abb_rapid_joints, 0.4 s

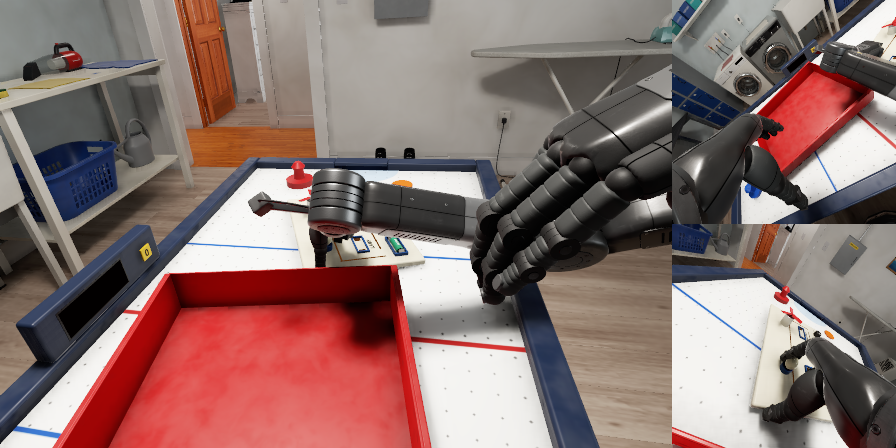R joints 71 13 -30 52 -16 -99 88, 702 -348 36, 16 -15 -98, 14 -97 18, 78, tips 16 0 125, 24 92 128, 5 95 126, -10 41 57, -22 41 52. L joints 129 19 -84 111 84 -96 91, 437 -6 275, 0 0 -100, -100 0 0, 96, tips 15 12 123, 21 -106 124, 4 -106 125, -13 -107 122, -28 -104 102. Torso joints 174. Camera 544 219 432, 19 -85 -50, -98 -19 -6
T_ROB_R: MoveAbsJ [71.1,12.6,-29.9,52.3,-15.5,-99.1,87.6], vmax, fine, tool0;
T_ROB_R: g_MoveTo 78.3;
T_ROB_R: Set_thumb [16.4,0.4,125.3];
T_ROB_R: Set_index [23.8,92.0,128.1];
T_ROB_R: Set_middle [5.4,95.4,125.7];
T_ROB_R: Set_ring [-10.0,41.4,56.7];
T_ROB_R: Set_little [-21.6,41.3,51.6];
T_ROB_L: MoveAbsJ [128.9,19.0,-83.5,110.9,84.1,-96.3,91.0], vmax, fine, tool0;
T_ROB_L: g_MoveTo 96.0;
T_ROB_L: Set_thumb [15.1,12.0,123.1];
T_ROB_L: Set_index [21.1,-105.7,124.2];
T_ROB_L: Set_middle [4.0,-106.2,125.3];
T_ROB_L: Set_ring [-12.5,-106.9,121.5];
T_ROB_L: Set_little [-28.1,-104.4,102.2];
Set_torso [174.3];

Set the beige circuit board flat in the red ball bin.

T_ROB_R: MoveAbsJ [76.9,10.4,-31.8,46.9,-16.5,-107.4,80.4], vmax, fine, tool0;
T_ROB_R: g_MoveTo 61.8;
T_ROB_R: Set_thumb [16.8,32.9,123.6];
T_ROB_R: Set_index [21.8,87.0,128.1];
T_ROB_R: Set_middle [6.4,73.4,122.6];
T_ROB_R: Set_ring [-10.6,41.9,56.4];
T_ROB_R: Set_little [-21.4,41.8,51.0];
T_ROB_L: MoveAbsJ [128.9,19.1,-83.5,111.0,84.1,-96.3,91.1], vmax, fine, tool0;
